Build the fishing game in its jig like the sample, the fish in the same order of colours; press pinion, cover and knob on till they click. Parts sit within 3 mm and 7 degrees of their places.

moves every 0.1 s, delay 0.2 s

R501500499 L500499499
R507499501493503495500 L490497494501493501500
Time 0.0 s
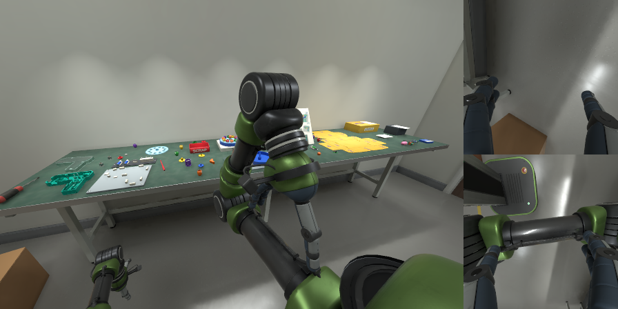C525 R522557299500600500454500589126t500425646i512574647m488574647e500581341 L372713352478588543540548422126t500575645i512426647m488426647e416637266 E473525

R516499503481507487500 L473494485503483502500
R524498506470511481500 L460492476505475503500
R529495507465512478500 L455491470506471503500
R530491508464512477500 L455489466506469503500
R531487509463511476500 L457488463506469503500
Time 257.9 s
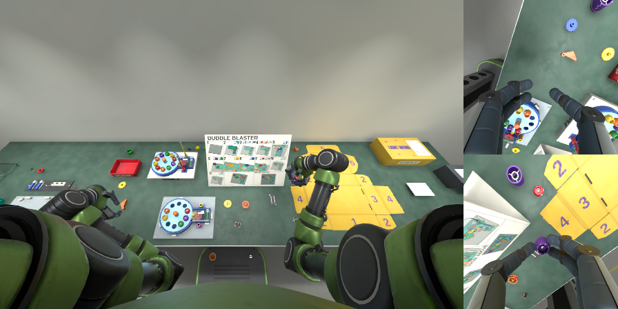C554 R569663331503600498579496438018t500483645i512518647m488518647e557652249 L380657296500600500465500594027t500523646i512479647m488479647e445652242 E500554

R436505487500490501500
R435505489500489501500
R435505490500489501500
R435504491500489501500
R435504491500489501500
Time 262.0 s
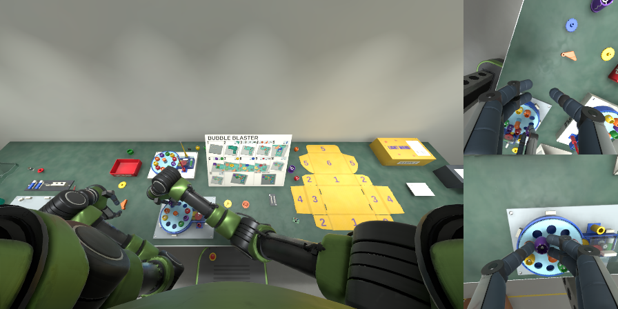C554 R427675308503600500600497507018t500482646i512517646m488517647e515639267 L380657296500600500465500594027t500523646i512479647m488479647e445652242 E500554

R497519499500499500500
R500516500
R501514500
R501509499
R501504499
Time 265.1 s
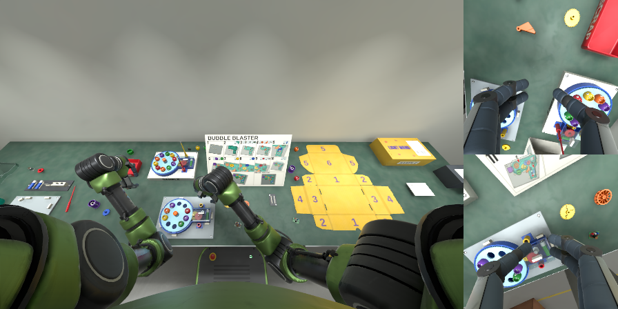C554 R479668313501600500592499460026t500477646i512521647m488521647e548651251 L386660335500600498485502599038t500528646i512473647m488473647e432649259 E500554

R569497504500522500500 L511504562500513500500
R569497504500522500500 L511504562501513500500
R569497504500522499500 L511504562501513500500
R568497504501522499500 L513504562501513500500
R568497504501523499500 L515504561501513500500
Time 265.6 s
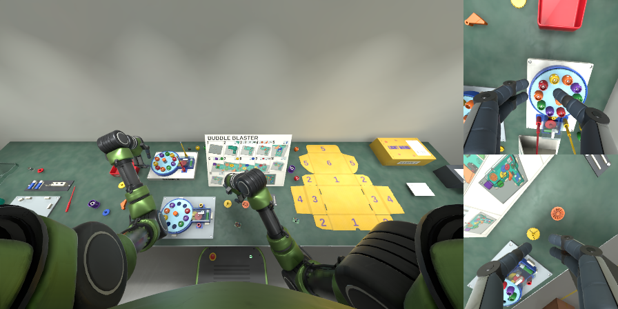C554 R508666315500600499573499432026t500477646i512521647m488521647e559652238 L390662363500600498505502600038t500528646i512473647m488473647e426643277 E500554

R568497504500523499500 L520505560501513500500
R568497504500523499500 L526506556501513500500
R568497504500522499500 L535507550500513501500
R569497504501522499500 L543508543500513501500
R569497503501522499500 L551509534500512500500
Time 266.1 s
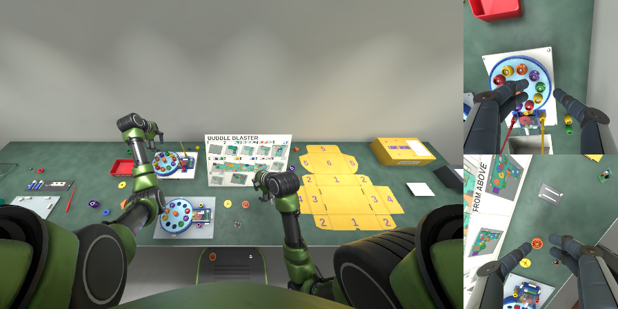C554 R538665317500600499546499411026t500477646i512521647m488521647e558650227 L399665389500600497524503597038t500528646i512473647m488473647e425632295 E500554

R569497502500522499500 L556510525501511500500
R569497499500521499500 L560511515501511500500
R569496496500521499500 L562510508501510500500
R568495492501520499500 L561510503500509500500
R568495488500520499500 L557509500500508500500
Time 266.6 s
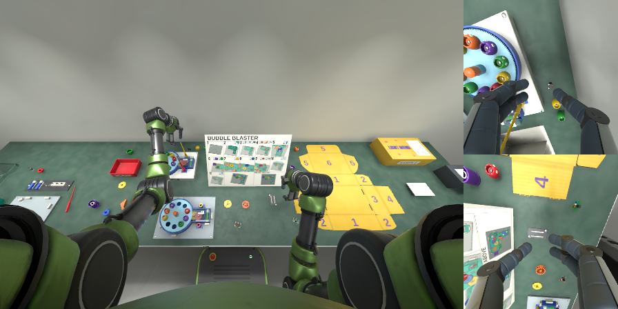C554 R567663318499600499515500401026t500477646i512521647m488521647e552651228 L423670400498600497541503591038t500528646i512473647m488473647e433629302 E500554

R567494484500519499500 L547507498500506500500
R566493480500518499500 L534505498500504500500
R564492476500517499500 L519503499
R562492472500516499500 L508501499
R559492470500515499500
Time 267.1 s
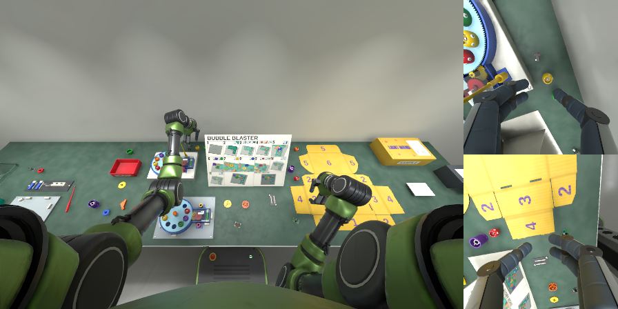C554 R596661311499600500486500401026t500477646i512521647m488521647e550651236 L442673400498600497549504587038t500528646i512473647m488473647e441630301 E500554

R554493470500513499500 L500499499
R545494474500510499500
R533495481499507499500
R519497488
hold
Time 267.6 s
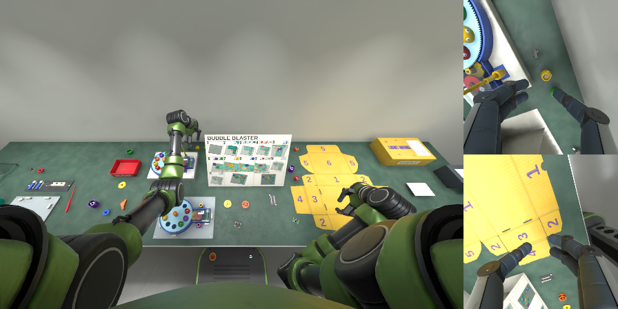C554 R618658300499600501468501405026t500477646i512521647m488521647e555652242 L443673400498600497549504587038t500528646i512473647m488473647e441630301 E500554

R502499498
hold
hold
hold
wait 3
L500508502
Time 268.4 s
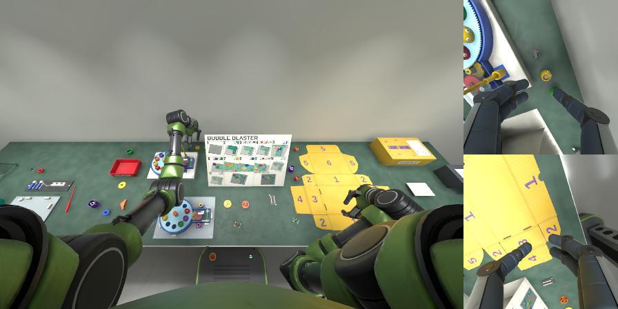C554 R620657299500600500467500405026t500477646i512521647m488521647e556652243 L443673400498600497549504587038t500528646i512473647m488473647e441630301 E500554

L500518505500501499500
L501526507
L500529507
L500528505
L500525503501500500500
L500521501
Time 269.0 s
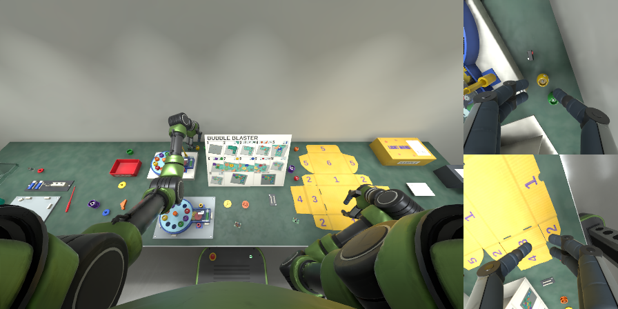C554 R620657299500600500467500405026t500477646i512521647m488521647e556652243 L443683403499600496549504587038t500528646i512473647m488473647e441629303 E500554

L500517500
L500511499
hold
hold
hold
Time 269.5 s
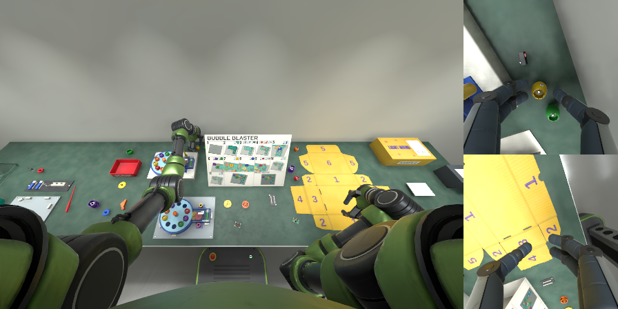C554 R620657299500600500467500405026t500477646i512521647m488521647e556652243 L443691404499600497549503587038t500528646i512473647m488473647e441628304 E500554

Lt500495500i500504500m500504500
Li500505500m500505500
Lt500495500i500505500m500505500
Lt500495500i500505500m500505500
Lt500495500i500505500m500505500
Lt500495500i500505500m500505500
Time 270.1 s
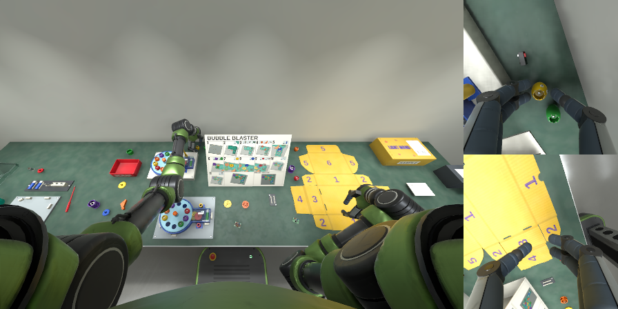C554 R620657299500600500467500405026t500477646i512521647m488521647e556652243 L443691404499600497549503587028t500523646i512478647m488479647e441628304 E500554

Lt500495500i500505500m500505500
Lt500499500i500505500m500501500
Lt500497499i500502499m500502499
Lt500494497i500504498m500504498
Lt500494498i500503499
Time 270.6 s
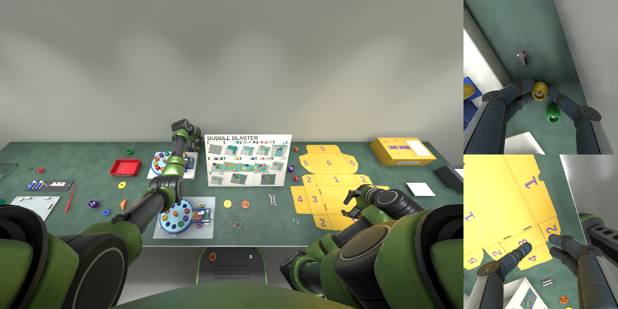C554 R620657299500600500467500405026t500477646i512521647m488521647e556652243 L443691404499600497549503587020t500519646i512483647m488483647e441628304 E500554

Lt500496499i500503499m500503499
hold
Lt500496499
hold
hold
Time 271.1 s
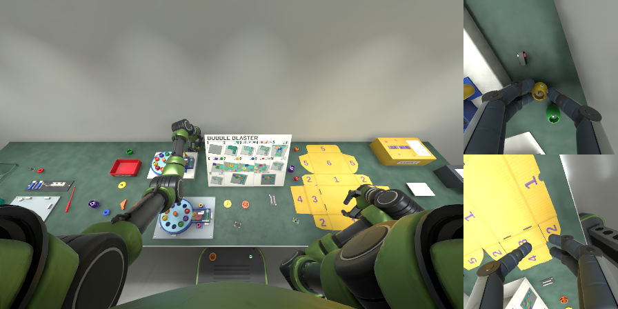C554 R620657299500600500467500405026t500477646i512521647m488521647e556652243 L443691404499600497549503587019t500518646i512482647m488483647e441628304 E500554

L499489499
L498477498m500504499
L490464495
L481458490t500495498
L467461484i500504499
R499499499 L457468478
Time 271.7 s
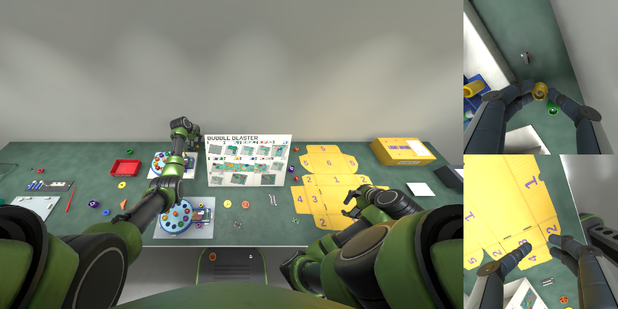C554 R620657299500600500467500405026t500477646i512521647m488521647e556652243 L441683403499600497549503587019t500518646i512482647m488483647e439629302 E500554

L450475475
L448477474i500505498
L450479470
L452480466
R500500499 L457482459
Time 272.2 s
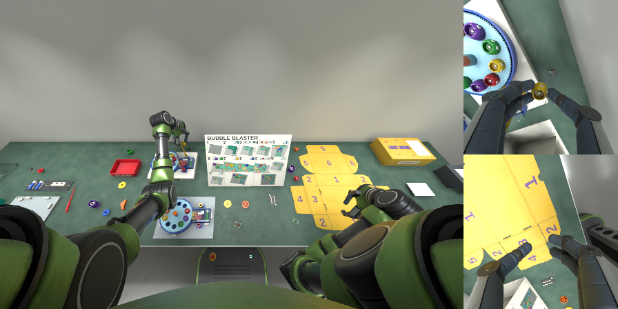C554 R620657299500600500467500405026t500477646i512521647m488521647e556652243 L422670393499600498549503587018t500518645i512483647m488483647e432633296 E500554

L462484454
L469487449
L475489445
L482492442
L486494440
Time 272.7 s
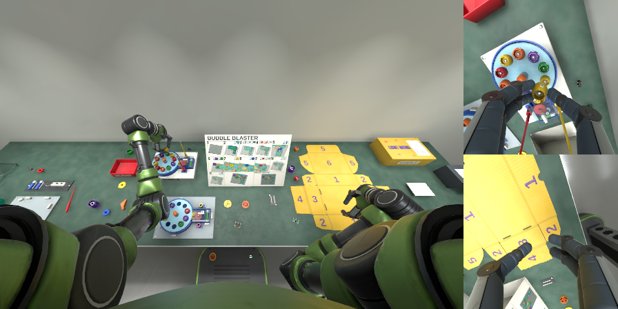C554 R620657299500600500467500405026t500477646i512521647m488521647e556652243 L405663374499600498549503587018t500518645i512483646m488483647e427640284 E500554

L490495441
L492496445
L494497456
L497499467
L507502474499503500500
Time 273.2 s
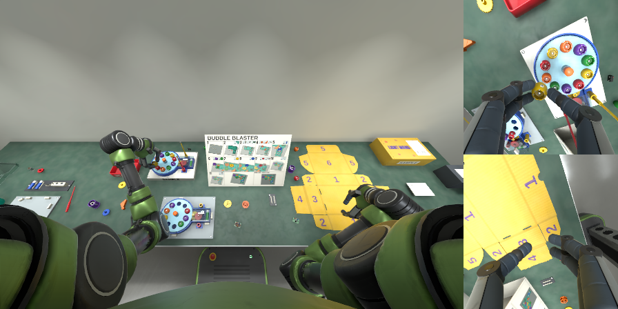C554 R620657299500600500467500405026t500477646i512521647m488521647e556652244 L400660350499600498549503587018t500518645i512483646m488483647e429646269 E500554

L518506475499507500500
L531511470500514500500
L541514463500519500500
L546516459500523500500
L548516457500526500500
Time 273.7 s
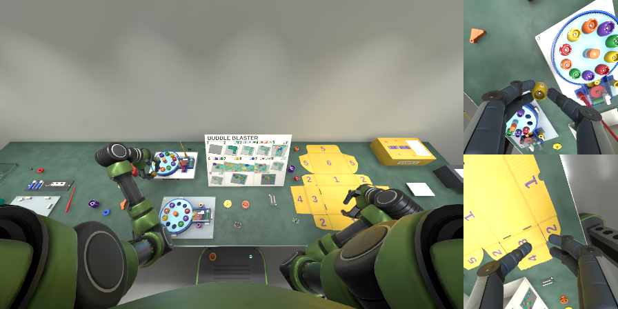C554 R620657299500600500467500405026t500477646i512521647m488521647e556652243 L406663337498600498558503581018t500518645i512483646m488483647e436650258 E500554

L548517457500527499500
L548517457500527499500
L547516458500525499500
L545515460500522500500
L537512467499517500500
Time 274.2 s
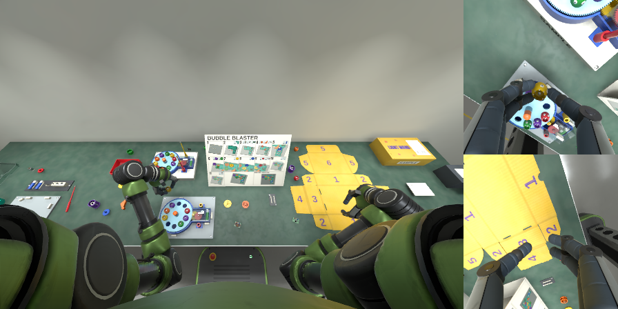C554 R620657299500600500467500405026t500477646i512521647m488521647e556652244 L427670319497600499585503553018t500518645i512483646m488483647e447652238 E500554

L528510475499512499500
L516506485499507499500t500496499i500503499
Lt500497499
hold
hold
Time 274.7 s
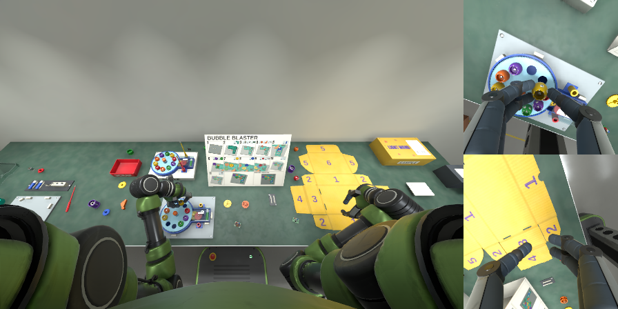C554 R620658299500600500467500405026t500477646i512521647m488521647e556652244 L441675308497600499594503533018t500518645i512483646m488483647e450650226 E500554

L500507501t500496499m500503499
L500515502
L501520502
L500520501
L500517500m500504499
